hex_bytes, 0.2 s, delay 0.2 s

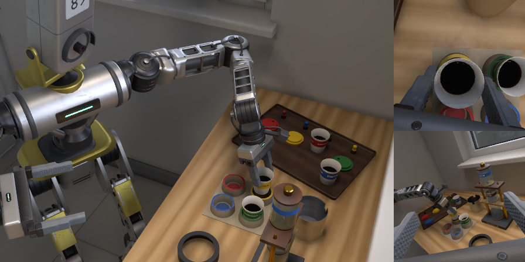R -232 635 573, 93 7 37, 35 14 -92, 110. L 184 931 900, 27 94 -19, -59 0 -81, 57. Base. Camera 1025, 0 65 76, 100 0 0

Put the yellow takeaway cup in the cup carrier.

8008008008008008000007DF80786B80080080080A800800800
